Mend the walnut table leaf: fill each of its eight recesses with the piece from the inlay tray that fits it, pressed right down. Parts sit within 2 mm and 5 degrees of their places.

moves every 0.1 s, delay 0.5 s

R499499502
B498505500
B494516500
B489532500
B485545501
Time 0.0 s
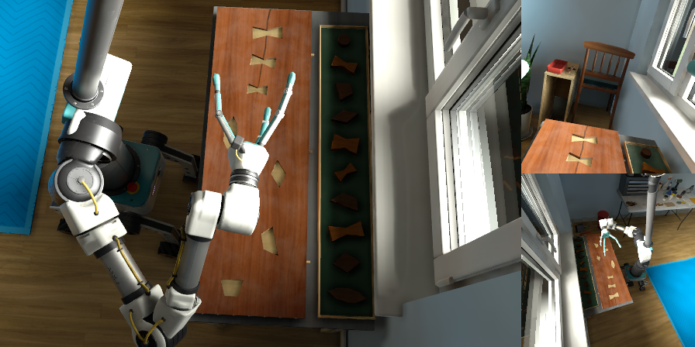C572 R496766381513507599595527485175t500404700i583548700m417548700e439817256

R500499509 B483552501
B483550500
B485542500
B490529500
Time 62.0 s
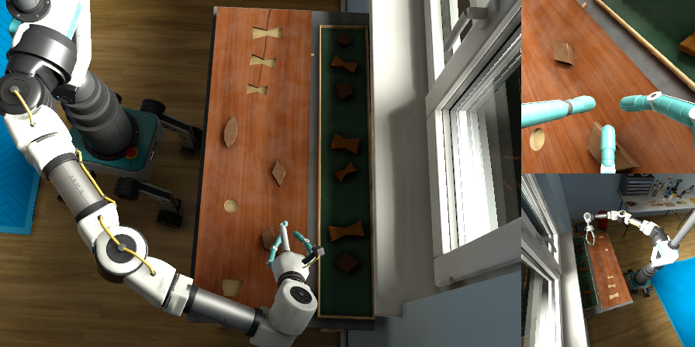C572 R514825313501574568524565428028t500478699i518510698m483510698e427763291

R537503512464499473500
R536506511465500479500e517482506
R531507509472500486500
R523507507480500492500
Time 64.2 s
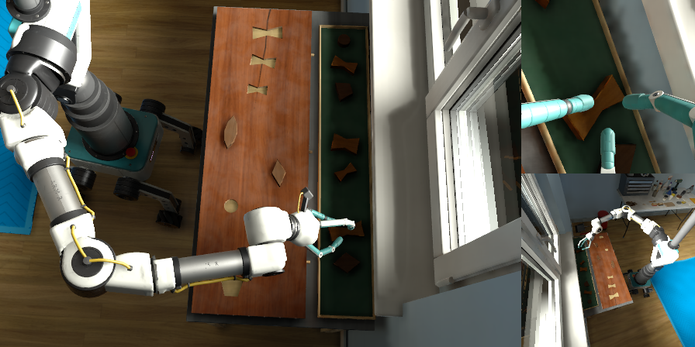C572 R549828315567573513552466421035t500476700i521512700m479512699e415755284

R503508502
R501503502
hold
hold
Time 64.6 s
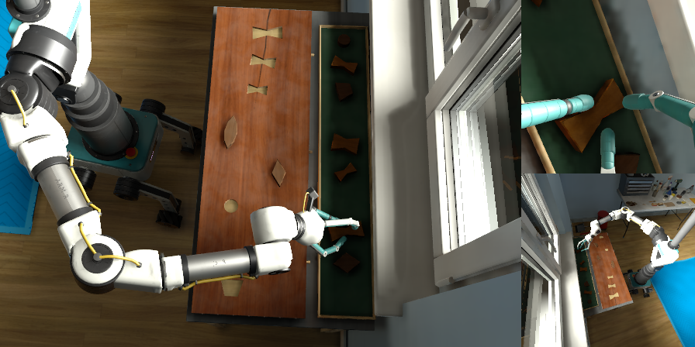C572 R552831316567573512551466421035t500476700i521512700m479512699e419757286

hold
R499500501t500503500i497498500m502499500
Rt500505500i495497500m507496500
R499500501t500505500i495497500m504498500
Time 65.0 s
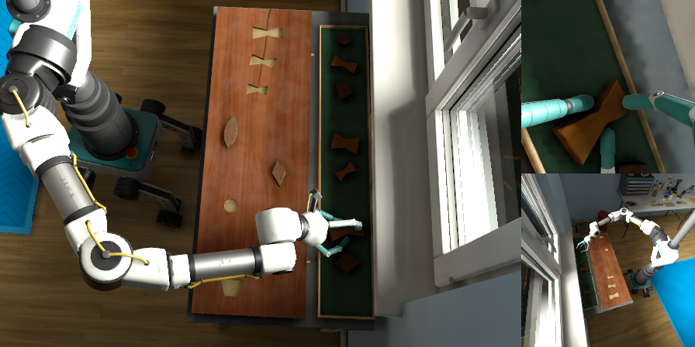C572 R554836317567573512551466421035t500476700i521512700m479512699e421759287

Rt500505500i495497500m504498500
Rt500502499i498499499
Rt500505499i494497498m506497499
Ri495497498m506496498
Rt500504499
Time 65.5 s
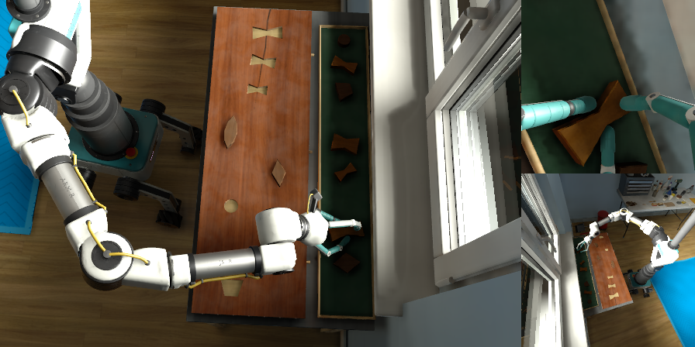C572 R555837317567573512551466421029t500479700i518511700m482510699e422760287

R498496501t500504499
R496492501i499499500m504495499
R491483501
R485474501
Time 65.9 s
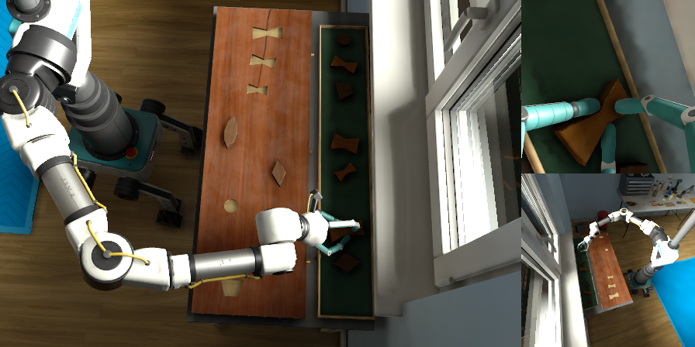C572 R555837317567573512551466421017t500484699i511507698m486509699e422760287

R481467508
R479467518
R479473537500501501500e495479498
R478482555e504479503
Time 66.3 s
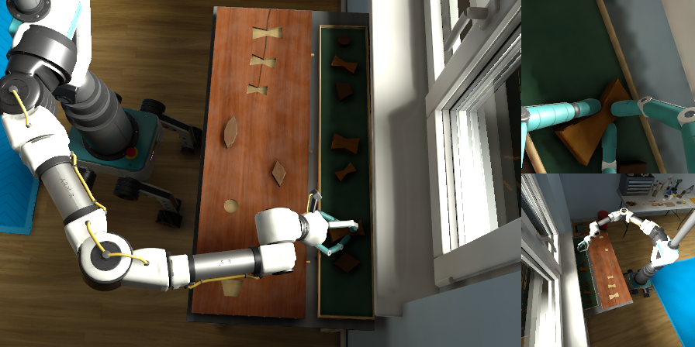C572 R554836317567573512551466421015t500485699i509505698m487509699e421759287

R476490571500502501500e512478508
R474495581499503500500e519483512
R473497585499503500500m504494498e527488517
R473499587500503500500e532491521
